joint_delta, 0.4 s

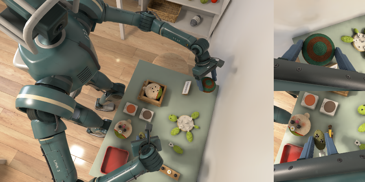R joints 42 56 -36 108 97 -99 112, 387 -232 124, -19 43 -88, 93 37 -2, 28. L joints 61 21 -52 66 -118 64 -13, 668 90 102, 45 -43 -79, -69 -72 0, 82. Torso joints 356. Base. Camera 385 -347 946, -7 37 -93, 99 17 0

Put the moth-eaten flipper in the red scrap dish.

R321682567557584609371494 L500500500500500500500491 B500500500
